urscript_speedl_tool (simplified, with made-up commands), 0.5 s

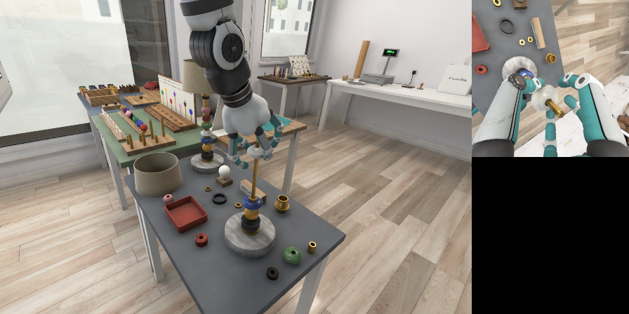R 64 232 481, 37 87 34, 84 -16 -52, 46, tips 0 -30 147, 32 -9 147, 21 26 148, -17 25 148, -52 -17 146. Base. Camera 528, 2 48 88, 100 -4 0

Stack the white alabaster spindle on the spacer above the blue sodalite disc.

speedl(in_tool([-0.056, -0.017, 0.093, -0.07, 0.20, 0.00]), a=5)
rq_move(204)
set_thumb([0.000, -0.015, 0.009])
set_index([0.000, 0.000, 0.000])
set_middle([0.000, 0.000, 0.000])
set_ring([-0.012, 0.016, 0.006])
set_little([0.000, 0.000, 0.000])
set_base([0.000, 0.000, 0.000])
